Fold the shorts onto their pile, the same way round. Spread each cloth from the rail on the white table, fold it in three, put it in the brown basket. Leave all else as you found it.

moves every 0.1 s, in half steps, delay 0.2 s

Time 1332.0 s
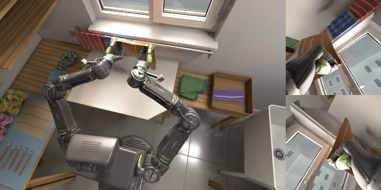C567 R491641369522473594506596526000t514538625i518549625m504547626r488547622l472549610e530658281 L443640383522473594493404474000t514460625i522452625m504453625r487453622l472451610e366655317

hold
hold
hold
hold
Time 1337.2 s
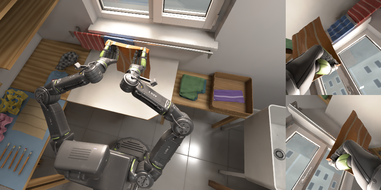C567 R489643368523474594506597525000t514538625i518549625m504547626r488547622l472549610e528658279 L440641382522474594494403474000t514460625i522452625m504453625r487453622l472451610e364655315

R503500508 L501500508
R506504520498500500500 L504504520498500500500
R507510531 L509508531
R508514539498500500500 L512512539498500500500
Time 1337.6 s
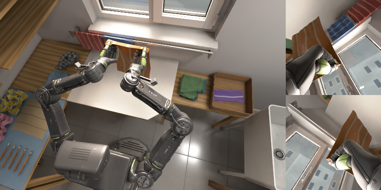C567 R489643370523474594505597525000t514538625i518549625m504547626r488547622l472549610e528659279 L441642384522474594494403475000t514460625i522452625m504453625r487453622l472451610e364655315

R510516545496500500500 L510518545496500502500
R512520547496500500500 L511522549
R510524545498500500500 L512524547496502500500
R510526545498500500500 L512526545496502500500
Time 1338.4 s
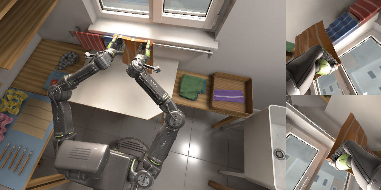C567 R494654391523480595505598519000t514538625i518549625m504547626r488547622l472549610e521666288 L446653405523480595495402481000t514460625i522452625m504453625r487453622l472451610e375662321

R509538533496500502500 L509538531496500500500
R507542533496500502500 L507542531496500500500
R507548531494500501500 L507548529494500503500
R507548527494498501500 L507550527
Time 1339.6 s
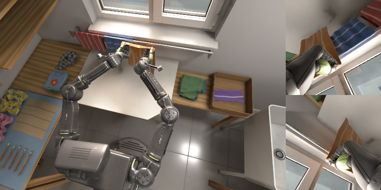C567 R497687404524495597501600505000t514538625i518549625m504547626r488547622l472549610e518679294 L449686418523495597499400495000t514460625i522452625m504453625r487453622l472451610e381676327

R493548467488500503500 L491548467488500503500
R493546467488500503500 L493544465488500503500
R493542467490500501500 L493542465488500503500
R491540467490500503500 L491540465490500503500
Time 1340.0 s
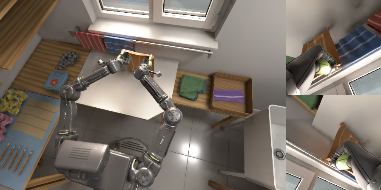C567 R495697398523502597499600498000t514538625i518549625m504547626r488547622l472549610e522682293 L447696412523502597501400502000t514460625i522452625m504453625r487453622l472451610e377678327

R491540465488500503500 L490540463490500501500
R490538463488500503500 L490538463490500501500
R490536461490500503500 L490536461488500503500
R492536459490500503500 L490536459488500503500
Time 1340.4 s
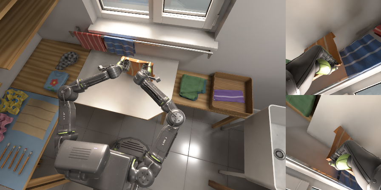C567 R493708389523511597497599489000t514538625i518549625m504547626r488547622l472549610e527685291 L446706404524511597502401510000t514460625i522452625m504453625r487453622l472451610e371681328

R490536457490500503500 L490536457490500503500
R490534457490500501500 L488534457490500503500e482504498
R488536455488500501500 L488534455488500503500
R490534455488500503500 L490532455490500503500
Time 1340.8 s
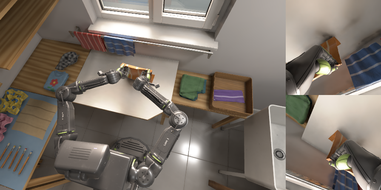C567 R491716380523519596496598482000t514538625i518549625m504547626r488547622l472549610e530688289 L443715394523519595505402518000t514460625i522452625m504453625r487453622l472451610e367683327

R490532455490500503500 L490534455490500503500
R488534455490500503500 L489534453488500501500
R488534455490502503500 L488534453488500501500
R490534455488502503500 L488534455490500503500
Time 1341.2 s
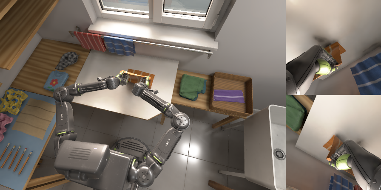C567 R489725370522527594494596474000t514538625i518549625m504547626r488547622l472549610e533691288 L441723385523527593507404526000t514461625i522452625m504453625r487453622l472451610e363685327

R490534457488500503500e509506493 L490532457490500503500
R490534457488500503500 L490532457488498503500
R490534457488500503500 L490534455486498503500
R490534457488500503500 L490534457486500503500e492502499
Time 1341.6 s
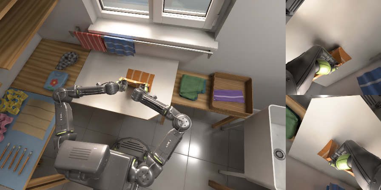C567 R487732362522534591492594467000t514538625i518549625m504547626r488547622l472549610e535693286 L439730376523533592508406532000t514461625i522452625m504453625r487453622l472451610e361687327

R488534457486500503500 L488534457486500503500e492502499
R488532457486500503500 L490530457488500503500e494512501
R490534457486500503500 L490532455486500503500e494516501
R490534457486500503500 L490532455486500503500
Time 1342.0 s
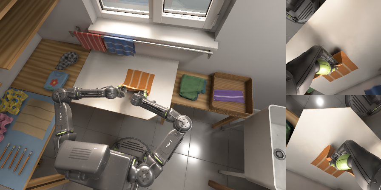C567 R484741351521544587489590457000t514538625i518549625m504547626r488547622l472549610e537696285 L436740366521544587511410543000t514461625i522452625m504453625r487453622l472451610e359689327

R490532457488500503500 L490532457488500503500
R490534455488500503500 L490532457486500503500
R490534455486500503500 L488532455486500503500
R490532457486500503500 L488532455488500503500
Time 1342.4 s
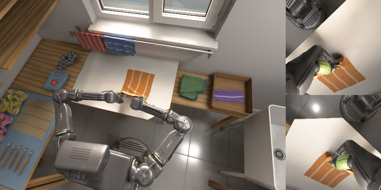C567 R482749342520553583487585449000t514538625i518549625m504547626r488547622l472549610e538699284 L434748356520553582513415552000t514461625i522453625m504453625r487453622l472451610e358692327

R490532457486500503500 L490532457486500503500
R488530457488500503500 L490532457486500503500
R490528461488500503500 L490528459488500503500
R493526465488500503500 L490524463490500503500
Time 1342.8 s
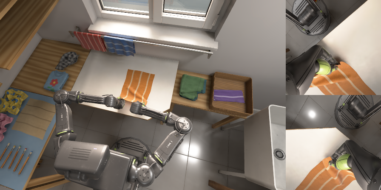C567 R479757332519561577485579441000t514538625i518549625m504547626r488547622l472549610e538703284 L431756346519561577515421560000t514461625i522453625m504454625r487453622l472451610e357696327

R493520471492500501500 L493518471492500503500
R494514478494500501500 L494512480494500501500
R497506488 L497506488496500500500
hold
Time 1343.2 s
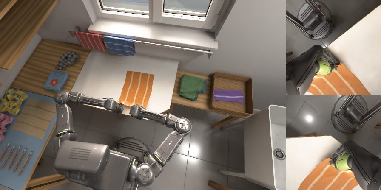C567 R478762326518566573484575435000t514538625i518549625m504547626r488547622l472549610e538706283 L430760340518566573516425564000t514461625i522453625m504454625r487453622l472451610e356698326

hold
hold
R500496500t503525490 Li498511495
Rt503516493i502494497m500501498r499506500l499505500 L502498498t503484493i499503498m500499499r500495500l499495500
Rt501499498i502510502m500512500r499516501l499514501 Lt501501498i500489501m499486501r500489500l498485501
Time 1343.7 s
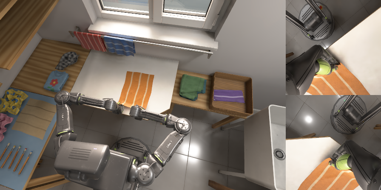C567 R478762325518567572484574435000t514538625i518549625m504547626r488547622l472549610e538706283 L430761339518567572516426565000t514461625i522453625m504454625r487453622l472451610e356698326

Rt501487499i502518500m500520500r499519500l500521500 L500498498500498500500t501513499i500482501m499478502r500480500l499479500
R500496498t500484500i501519501m500517500r500513500 Lt501517500i499480501m500483500r500485500l500484500
R498496496i501513499m500513500r501510499 L500496496i499486500m500488500r501490500l501492499
R497496494t500495500m500505500l501504499 L497496494t500506500i499494499m500496499r500495500l501496499
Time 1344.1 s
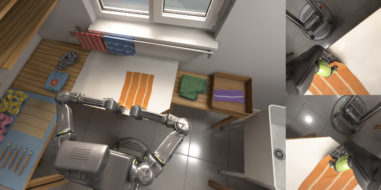C567 R478762325518567572484574435020t515529624i521564626m504564625r486564622l471568610e538706283 L430761339517567572516426565019t515470624i522436626m504435626r487435622l471432610e357698327

R497496490i500501499 L497496492i500499499m500498500
R499496488 L497496490l501498500
R499496486 L497496486
R496496482 L496496482
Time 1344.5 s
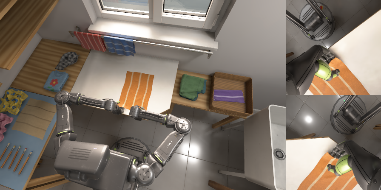C567 R477761324518567572484574435030t515524624i521570625m504569625r487570621l472572609e538706283 L429760338517567572516426565030t515476624i521431625m504431625r487431622l472428609e357698326

R494496480 L496496478
R494496478 L494496478
R494498476 L494496476e496492498
R496500476502500500500 L496498476502500498500
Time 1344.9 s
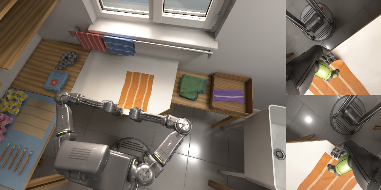C567 R476761320518567572484574435030t515524624i521570625m504569625r487570621l472572609e538706283 L428760334517567572516426565030t515476624i521431625m504431625r487431622l473428609e356698326

R496500476504500500500 L496498476
R494498476504500500500 L494498478504500500500
R494496478504500500500 L494496480506500499500
R496496484 L496496482
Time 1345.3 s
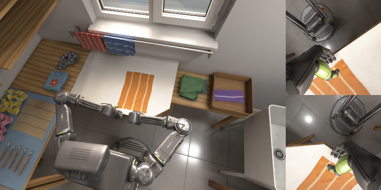C567 R475761315518565574484576437030t515524624i521570625m504569625r487570621l472572609e539706283 L427760329518565574515424563030t515476624i521431625m504431625r487431622l473428609e356698326

R497496488 L499496486
R497498492 L499498492
hold
R500498498
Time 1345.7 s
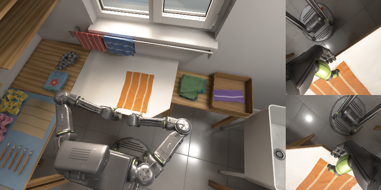C567 R475760313518564575484577438030t515524624i521570625m504569625r487570621l472572609e539706283 L427759327518564575515423562030t515476624i521431625m504431625r487431622l473428609e356698326

hold
Rt500494500i500506500m500507500r500506500l500506500 Lt500507500i500493500m500493500r500493500l500493500
R499496494504500498500t500482500i500518500m500518500r500518500l500517500 L499496494504500500500t500518500i500481500m500481500r500482500l500482500
R499496488508500497500t500476500i500523500m500524500r500520501l500519499 L497496490506500497500t500524500i500477500m500476500r501481501l500480498
R499496486r500518500l501513498 L497496488i500483500r500483500
R499498486 L497498488r500490499l500494497
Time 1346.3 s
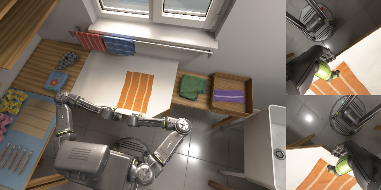C567 R475760312518563576485578439052t515514625i521581625m504581625r487581622l472584609e538706283 L427759326518563576515422561053t515487624i521418625m504419625r487419622l472414610e356698326

R499502492l500503499 L499502492t500503500
R500506496i500501500l500502500 L500506496l499495498
R502508498 L500508498
R502508500l500502499 L500508498
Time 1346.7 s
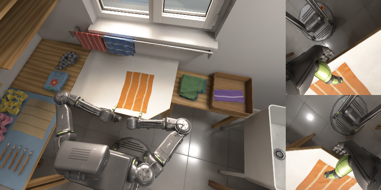C567 R474760310519561577485579440079t515500624i521594625m504594625r487594622l473593607e538707283 L426759325519562576514422560080t515501624i521406625m504406625r487406622l473409608e356698326

R502508500 L500508500
R502508500 L500508500
R502508500 L500508500
R502510500l499503499 L500508500
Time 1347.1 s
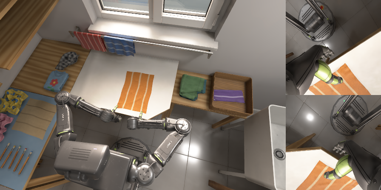C567 R475763310519562577485579440080t515499624i521594625m504594625r487595622l473593608e538708283 L426762325519562576514422560080t515501624i521406625m504406625r487405621l473407608e356700326

R502510500 L500508500
R502508502 L500508502
R502508504 L502510502
R502510504 L502510504
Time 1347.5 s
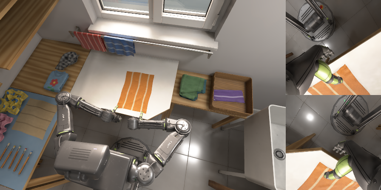C567 R475765311519562577485579440080t515499624i521594625m504594625r487595622l473595607e539710282 L426764325519562576514422560080t515501624i521406625m504406625r487405621l473407608e356701326

R502510502 L500510502
R502510500 L500510500
R500512500 L500512500
R500514500 L500514500
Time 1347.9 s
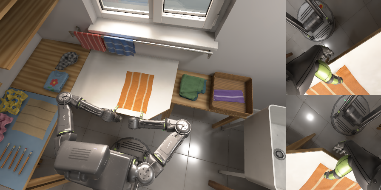C567 R476768312519562577485579440080t515499624i521594625m504594625r487595622l472596607e539711282 L427767326518562576514422560080t515501624i521406625m504406625r487405621l473407608e356703326

R502514500500500498500 L500514500
R502514500 L500512500
R503510508 L501510506
R504508516 L503510512
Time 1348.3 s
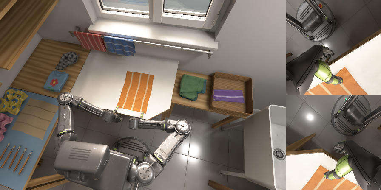C567 R476771312519562576486579440080t515499624i521594625m504594625r487595622l472596607e539713282 L427770327518562576514422560080t515501624i521406625m504406625r487405621l473407608e357705326

R506506522 L505508516
R506504522 L506504518
R506502520 L504504516
R504502516 L503504514
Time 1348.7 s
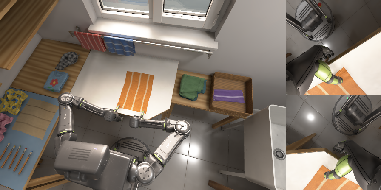C567 R477773315519562576486579440080t515499624i521594625m504594625r487595622l472596607e539713281 L427772329518562576514422560080t515501624i521406625m504406625r487405621l473407608e357705326

R503506512 L501506508
R501508506 L500508504
R500508502 L500508502
R500508498 L500508500
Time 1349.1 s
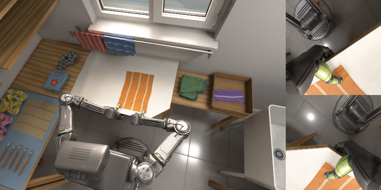C567 R478775319519562576486579440080t515499624i521594625m504594625r487595622l472596607e539713281 L428774333518562576514422560080t515501624i521406625m504406625r487405621l473407608e357706326

R500506498 L500506498
R500504498
L500500498
hold
